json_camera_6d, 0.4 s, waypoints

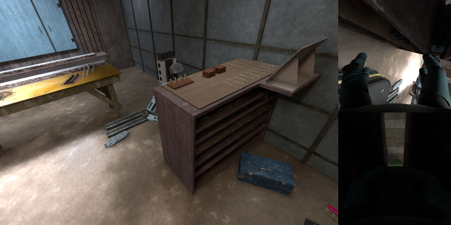R 103 188 1395, 55 45 -71, -8 -81 -57, 36, tips 19 -26 131, 19 25 131, -19 26 131, -19 -26 131. L 330 -36 1768, -35 93 -15, -40 -29 -87, 112, tips 19 66 131, 19 -66 131, -19 -66 131, -19 66 131. Base. Camera 1403, -8 -82 -57
{"right": {"position": [0.103, 0.188, 1.395], "rotation": [0.833, -0.372, 0.410, -0.081, -0.814, -0.575], "gripper": 0.036, "thumb": [0.019, -0.026, 0.131], "index": [0.019, 0.025, 0.131], "middle": [-0.019, 0.026, 0.131], "ring": [-0.019, -0.026, 0.131]}, "left": {"position": [0.330, -0.036, 1.768], "rotation": [0.850, 0.240, -0.469, -0.398, -0.291, -0.870], "gripper": 0.112, "thumb": [0.019, 0.066, 0.131], "index": [0.019, -0.066, 0.131], "middle": [-0.019, -0.066, 0.131], "ring": [-0.019, 0.066, 0.131]}, "base": [0.000, 0.000, 0.000]}

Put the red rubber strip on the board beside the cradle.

{"right": {"position": [0.021, 0.121, 1.512], "rotation": [0.715, -0.448, 0.537, -0.083, -0.817, -0.570], "gripper": 0.037, "thumb": [0.019, -0.026, 0.130], "index": [0.019, 0.025, 0.131], "middle": [-0.019, 0.026, 0.131], "ring": [-0.019, -0.028, 0.131]}, "left": {"position": [0.330, -0.036, 1.768], "rotation": [0.850, 0.238, -0.470, -0.399, -0.290, -0.870], "gripper": 0.112, "thumb": [0.019, 0.066, 0.131], "index": [0.019, -0.066, 0.131], "middle": [-0.019, -0.066, 0.131], "ring": [-0.019, 0.066, 0.131]}, "base": [0.000, 0.000, 0.000]}
